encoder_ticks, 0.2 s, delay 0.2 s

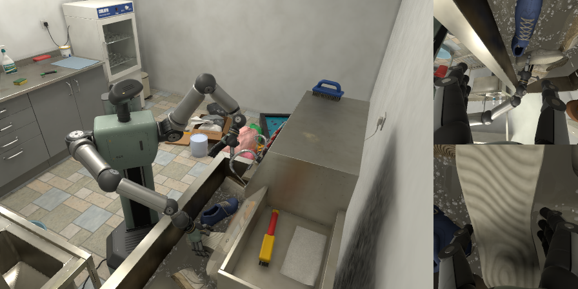R joints 89 -19 -122 55 -29 19 -141, 538 296 92, 1 53 -85, 76 -55 -33, 118, tips 0 -69 145, 23 67 146, 0 67 146, -23 67 147. L joints 159 22 88 124 72 53 -20, 235 471 354, 33 -54 -77, 89 44 7, 126, tips 0 76 145, 23 -74 147, 0 -74 147, -23 -74 146. Torso joints 583. Camera 1465 24 1298, -79 27 -54, 31 95 1
3062,1832,658,2675,1718,2270,449,118,0,-69,145,23,67,146,0,67,146,-23,67,147,3861,2303,3051,3456,2863,2652,1818,126,0,76,145,23,-74,147,0,-74,147,-23,-74,146,583

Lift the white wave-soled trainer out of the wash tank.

3066,1837,661,2685,1717,2266,452,117,0,-69,146,23,67,147,0,67,147,-23,67,147,3861,2303,3051,3456,2863,2652,1818,126,0,75,145,23,-73,147,0,-73,147,-23,-73,147,583
